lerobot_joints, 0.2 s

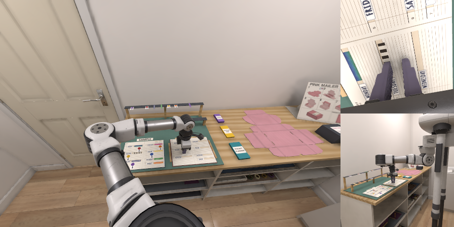R joints -42 92 101 117 91 80 15, 650 -115 868, -4 -1 -100, -100 -2 4, 17. Torso joints 674. Base. Camera 256 -6 1477, 78 -5 -63, -7 -100 0
{"j1.pos": -42.3, "j2.pos": 91.9, "j3.pos": 100.9, "j4.pos": 116.7, "j5.pos": 91.0, "j6.pos": 79.7, "j7.pos": 15.0, "grip.pos": 15, "t1.pos": 673.7, "forward.pos": 0.0, "left.pos": 0.0, "turn_left.pos": 0.0}

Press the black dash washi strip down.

{"j1.pos": -40.6, "j2.pos": 91.7, "j3.pos": 100.8, "j4.pos": 115.9, "j5.pos": 90.8, "j6.pos": 79.7, "j7.pos": 14.1, "grip.pos": 15, "t1.pos": 673.7, "forward.pos": 0.0, "left.pos": 0.0, "turn_left.pos": 0.0}
